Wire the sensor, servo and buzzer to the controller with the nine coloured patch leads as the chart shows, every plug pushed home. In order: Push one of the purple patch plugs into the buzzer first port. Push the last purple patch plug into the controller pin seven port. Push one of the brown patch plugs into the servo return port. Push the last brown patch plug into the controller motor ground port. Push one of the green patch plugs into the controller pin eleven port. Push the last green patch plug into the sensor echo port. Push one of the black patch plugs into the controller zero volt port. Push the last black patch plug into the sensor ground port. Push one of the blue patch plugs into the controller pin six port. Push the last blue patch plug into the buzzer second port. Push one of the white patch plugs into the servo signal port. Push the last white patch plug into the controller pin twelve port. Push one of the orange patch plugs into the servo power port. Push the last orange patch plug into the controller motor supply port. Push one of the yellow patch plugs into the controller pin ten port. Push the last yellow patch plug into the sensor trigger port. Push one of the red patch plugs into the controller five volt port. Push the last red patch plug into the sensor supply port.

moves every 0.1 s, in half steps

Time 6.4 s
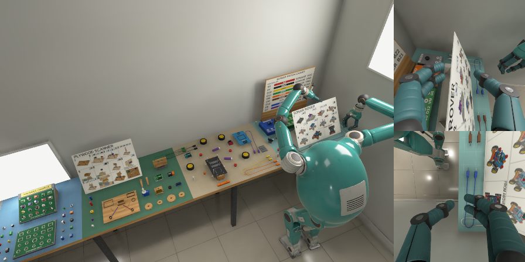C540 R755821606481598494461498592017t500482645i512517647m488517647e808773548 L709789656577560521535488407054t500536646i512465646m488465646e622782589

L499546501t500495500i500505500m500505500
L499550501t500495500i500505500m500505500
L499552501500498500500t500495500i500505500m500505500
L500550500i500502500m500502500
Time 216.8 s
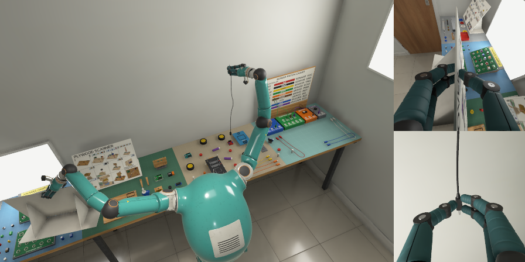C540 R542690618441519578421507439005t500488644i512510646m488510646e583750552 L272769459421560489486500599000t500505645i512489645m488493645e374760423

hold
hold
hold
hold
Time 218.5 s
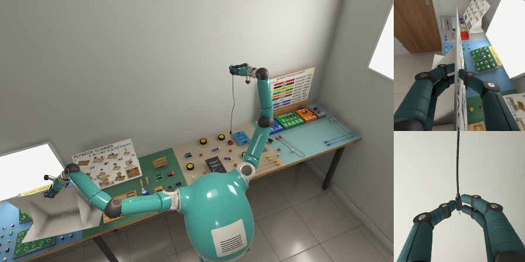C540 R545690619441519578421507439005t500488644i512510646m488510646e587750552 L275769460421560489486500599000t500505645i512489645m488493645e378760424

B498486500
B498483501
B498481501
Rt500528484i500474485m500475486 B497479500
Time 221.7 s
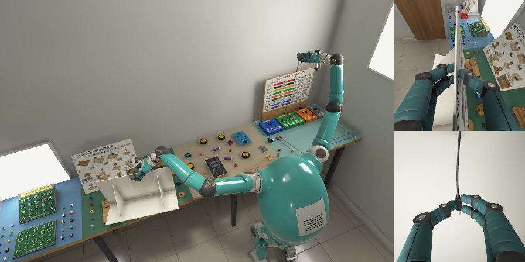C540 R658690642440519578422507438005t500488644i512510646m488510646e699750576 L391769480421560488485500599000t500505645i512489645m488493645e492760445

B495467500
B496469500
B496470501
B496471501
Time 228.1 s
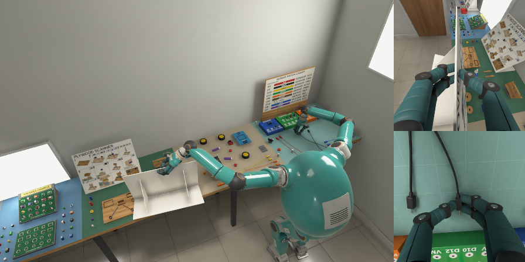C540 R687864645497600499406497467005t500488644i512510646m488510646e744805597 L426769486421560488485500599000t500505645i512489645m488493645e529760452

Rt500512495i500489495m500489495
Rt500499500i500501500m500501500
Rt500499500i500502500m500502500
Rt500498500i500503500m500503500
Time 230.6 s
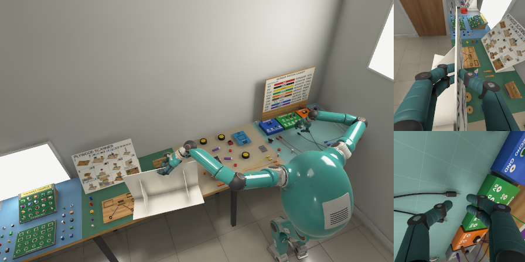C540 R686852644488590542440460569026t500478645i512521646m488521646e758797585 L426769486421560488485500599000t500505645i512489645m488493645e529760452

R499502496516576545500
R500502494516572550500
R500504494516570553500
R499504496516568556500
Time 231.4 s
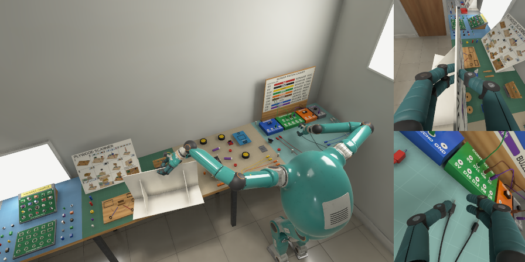C540 R685853643481562576560446559026t500478645i512521646m488521646e766801577 L426769486421560488485500599000t500505645i512489645m488493645e529760452

R500506497510540556500e506536489
R500504500508528544500
R500504500505520533500
R500504500503512519500
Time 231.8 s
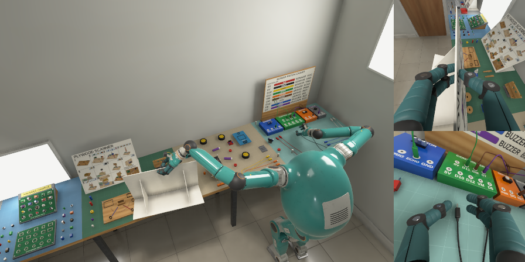C540 R685854643480552583583465543026t500477645i512521646m488521646e767808574 L426769486421560488485500599000t500505645i512489645m488493645e529760452

hold
R500500500
hold
Rt500501500i500499500
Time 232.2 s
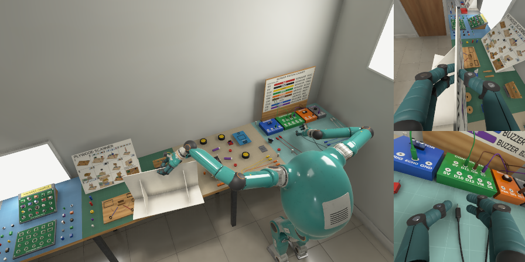C540 R685854643480551584584465541026t500477645i512521646m488521646e767810574 L426769486421560488485500599000t500505645i512489645m488493645e529760452

R506508500500494500500t500504500i500496500m500496500
R510520502500484500500
R513530502500480500500t500501500i500499500m500499500
R513534502500480500500t500510497i500492498m500493498
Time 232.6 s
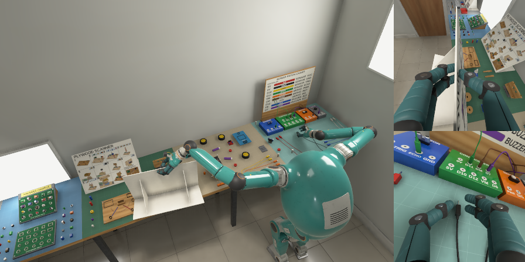C540 R686859643471551581579465550020t500481645i512518646m488518646e769806571 L426769486421560488485500599000t500505645i512489645m488493645e529760452

R510530502501486499500t500501500i500499500m500499500
R506524500500492500500t500510497i500492498m500492498e508514488
R503518500t500497502i500502501m500502501
R501512499
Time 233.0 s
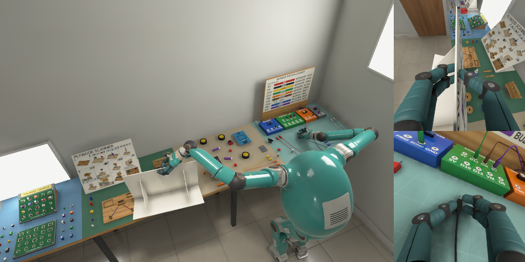C540 R687863643467551579576465555009t500487643i512513645m488513645e771808569 L426769486421560488485500599000t500505645i512489645m488493645e529760452

R500506500
Rt500497501m500502501
hold
hold
Rt500504500i500496500m500495500
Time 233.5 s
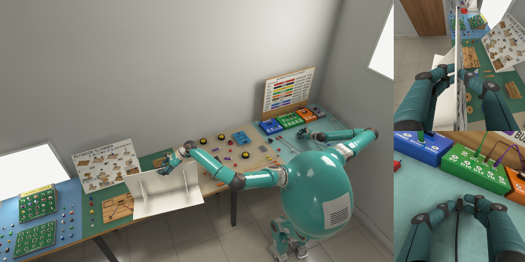C540 R687864643467551579576465554016t500483645i512516646m488517647e771808569 L426769486421560488485500599000t500505645i512489645m488493645e529760452

hold
Rt500505500i500496500m500495500
Rt500505500i500495500m500495500
Rt500505500m500495500
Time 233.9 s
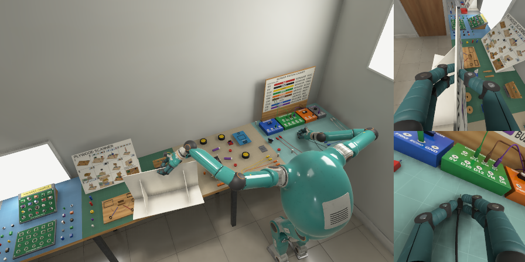C540 R687864643467551579576465554007t500488646i512511646m488512647e771808569 L426769486421560488485500599000t500505645i512489645m488493645e529760452

Rt500499500i500495500m500500499
Ri500495500m500500499
Ri500495500
Rt500504499i500499500m500498500
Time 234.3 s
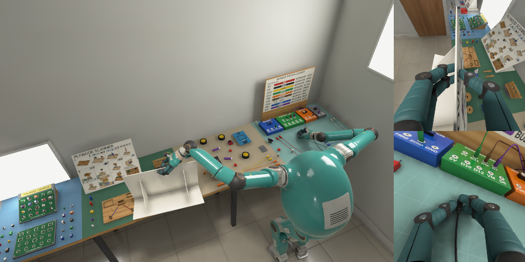C540 R687864643467551579576465554006t500487646i512507647m488513647e771808569 L426769486421560488485500599000t500505645i512489645m488493645e529760452

Rt500517493i500491495m500487495
Rt500528485i500483490m500478490
Rt500531480i500478486m500473485
R503494500t500527482i500483490m500471485
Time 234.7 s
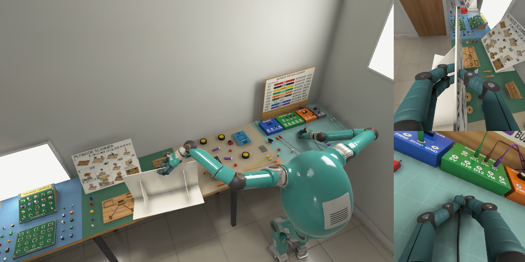C540 R687864643467551579576465554000t500494643i512498642m488513647e771808569 L426769486421560488485500599000t500505645i512489645m488493645e529760452

R508478503m500469484
R519458507500498494500
R540444515499496482500t500525484m500469483
R560438524496494466500
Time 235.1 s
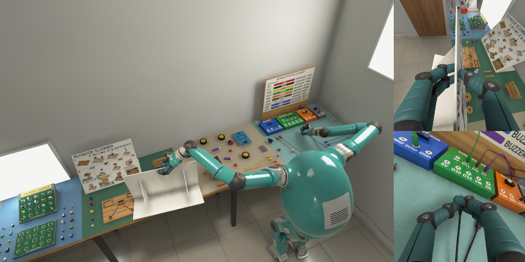C540 R694854646470554579571458556000t500494643i512497642m488513647e771794568 L427769486421560488485500599000t500505645i512489645m488493645e529760452

R569438537495490450500
R573442548493486442500
R564454550492482443500
R550468546490480447500
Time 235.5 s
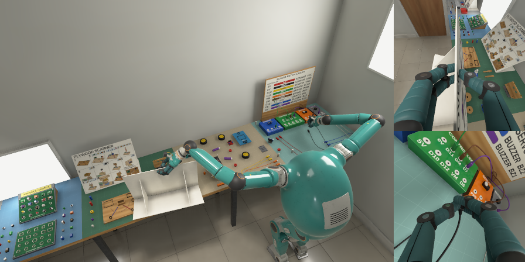C540 R707844654485566574547439564000t500494643i512497642m488513647e768777566 L426769486421560488485500599000t500505645i512489645m488493645e529760452

R544474546488480448500
R543484547486474445500
R540492550483468443500
R534496553480462440500
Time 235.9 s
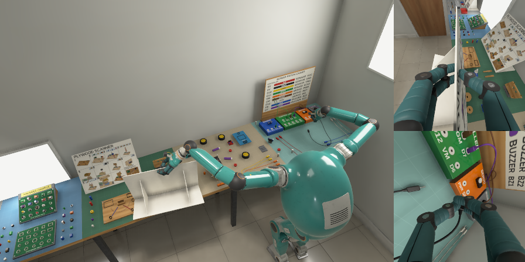C540 R718840665503578563502437578000t500494643i512497642m488513647e768791572 L427769486421560488485500599000t500505645i512489645m488493645e529760452

R527498554478452437500t500524485m500468482
R516500548478444437500
R498500537480436440500
R480498523483432443500
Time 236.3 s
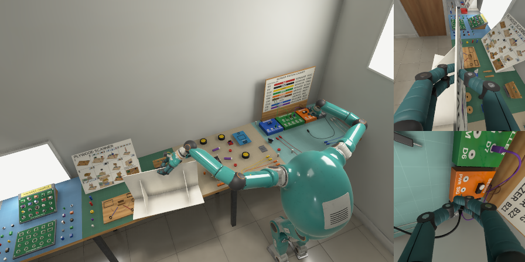C540 R721840674513583553451459577000t500494643i512497642m488513647e759801585 L426769486421560488485500599000t500505645i512489645m488493645e529760452

R459500505486430448500
R438500488488426451500
R419500476489426456500
R405500467491430460500
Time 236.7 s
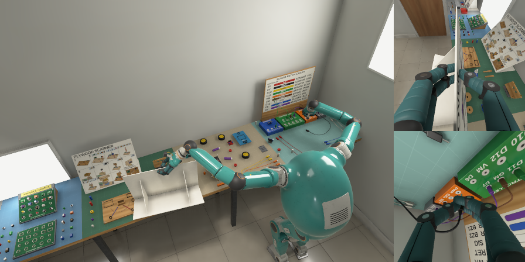C540 R705840671515583553406495534000t500494643i512497642m488513647e753802590 L427769486421560488485500599000t500505645i512489645m488493645e529760452

R392500461492436467500
R390500465494448478500
R387500476498460489500t500524486m500467481e447510534
R390500497499470496500
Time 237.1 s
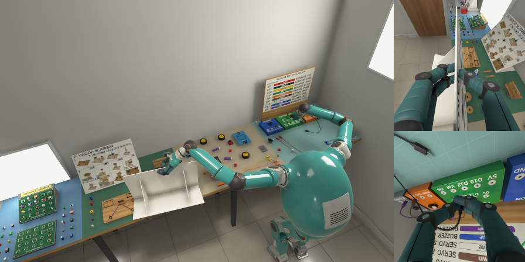C540 R681840665508583555401510498000t500494643i512497642m488513647e743805598 L427769486421560488485500599000t500505645i512489645m488493645e529760452

R405500535500476500500
R425506563501480501500
R452518573501486501500
R473528565501492501500
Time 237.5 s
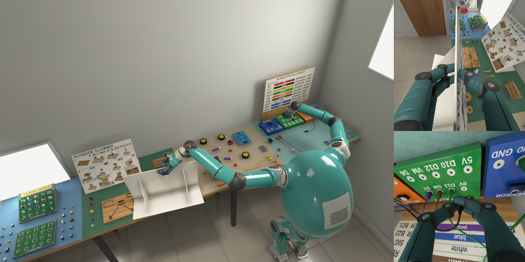C540 R666843678501584555402510485000t500494644i512497642m488513647e728808604 L426769486421560488485500599000t500505645i512489645m488493645e529760452

R488534540
R498530518
R503518506500500500500
hold
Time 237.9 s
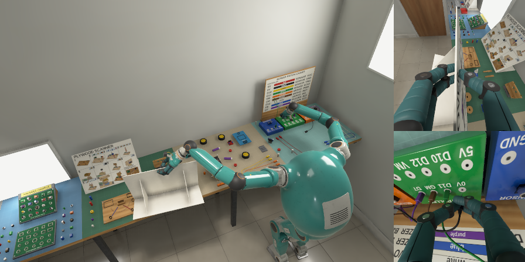C540 R665848682500584555402510484000t500494644i512497642m488513647e724810605 L426769486421560488485500599000t500505645i512489645m488493645e529760452

hold
hold
R500506500m500467480
R497512500501500499500
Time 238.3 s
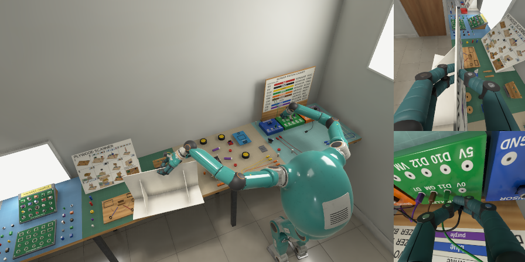C540 R665848682500584555402511484000t500494644i512497642m488513647e724811605 L426769486421560488485500599000t500505645i512489645m488493645e529760452

R497514500500500497500
R497512500500500497500
R500510500
R500510500
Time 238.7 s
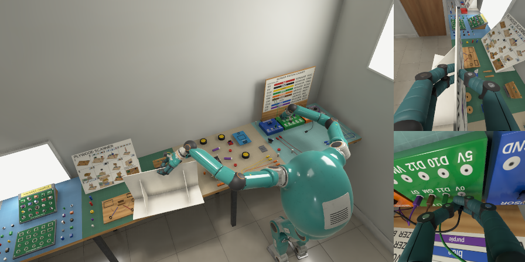C540 R665851682502583555402512484000t500494644i512497642m488513647e723812605 L426769486421560488485500599000t500505645i512489645m488493645e529760452

R500508500
R500508500
hold
hold
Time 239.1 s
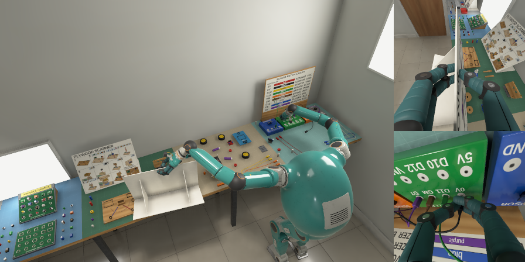C540 R665851682502583555402512485000t500494644i512497642m488513647e723812605 L426769486421560488485500599000t500505645i512489645m488493645e529760452

R500512500
R501520501t500524486m500466479
R501528501
R503528500
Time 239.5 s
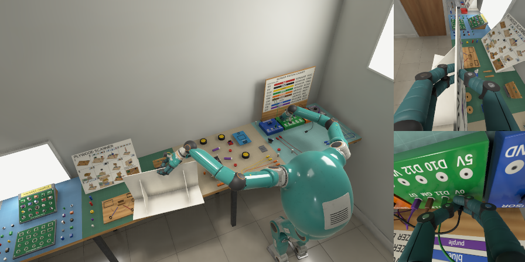C540 R665853682501583556402512485000t500494644i512497641m488512647e724813605 L426769486421560488485500599000t500505645i512489645m488493645e529760452

R503534500
R504538502
R504532502t500528481m500472486
hold
